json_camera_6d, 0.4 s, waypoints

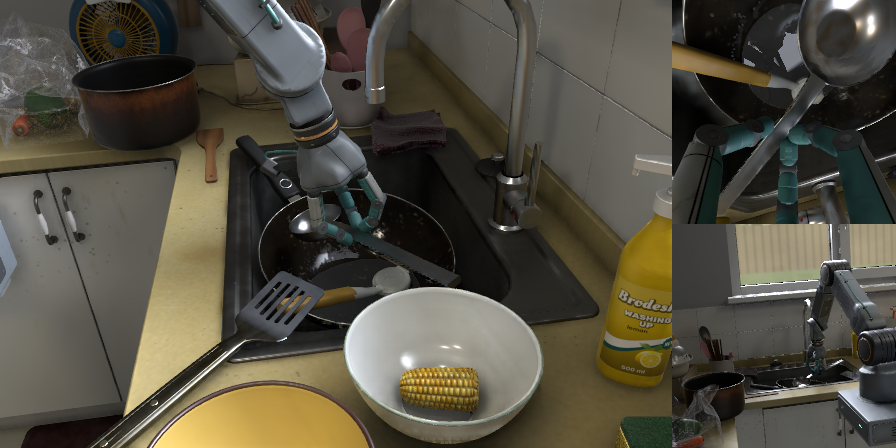R 28 6 843, 33 78 53, 71 -58 41, 14, tips 0 -20 146, 8 10 142, -7 10 142. Camera 612, -5 -85 -52
{"arm": {"position": [0.028, 0.006, 0.843], "rotation": [-0.627, -0.235, 0.742, 0.705, -0.576, 0.413], "gripper": 0.014, "thumb": [0.000, -0.020, 0.146], "index": [0.008, 0.010, 0.142], "middle": [-0.007, 0.010, 0.142]}}

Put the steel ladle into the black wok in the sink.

{"arm": {"position": [0.066, 0.063, 0.881], "rotation": [-0.630, -0.262, 0.731, 0.688, -0.625, 0.369], "gripper": 0.000, "thumb": [0.000, -0.006, 0.140], "index": [0.002, 0.001, 0.137], "middle": [-0.002, 0.001, 0.137]}}
